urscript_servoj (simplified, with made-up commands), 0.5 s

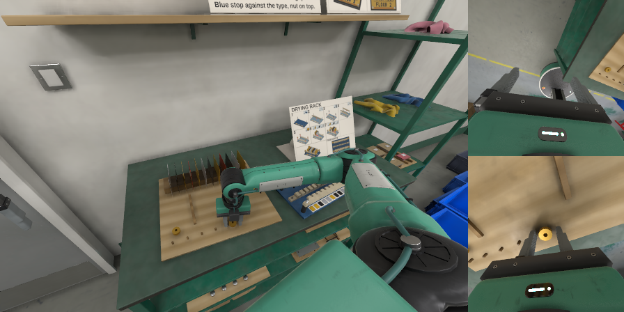R joints 59 56 -79 124 -113 87 92, 442 -236 24, 0 0 -100, -43 -90 0, 41. L joints 98 55 -86 107 98 -98 53, 553 288 263, 0 0 -100, 0 -100 0, 110. Torso joints 621. Base. Head -32 38. Camera 128 -45 624, 67 -41 -62, -53 -85 0
right: servoj([1.0288, 0.9755, -1.3818, 2.1658, -1.9678, 1.5146, 1.6142])
right: rq_move(159)
left: servoj([1.7127, 0.9642, -1.5079, 1.8724, 1.7017, -1.7161, 0.9209])
left: rq_move(0)
set_torso([0.621])
set_base([0.000, 0.000, 0.0000])
set_head([-0.5548, 0.6667])

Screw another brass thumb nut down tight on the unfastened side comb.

right: servoj([1.0516, 1.0007, -1.3656, 2.1913, -1.9320, 1.5343, 1.5798])
right: rq_move(217)
left: servoj([1.7130, 0.9647, -1.5078, 1.8736, 1.7018, -1.7162, 0.9216])
set_base([0.000, 0.000, -0.0002])
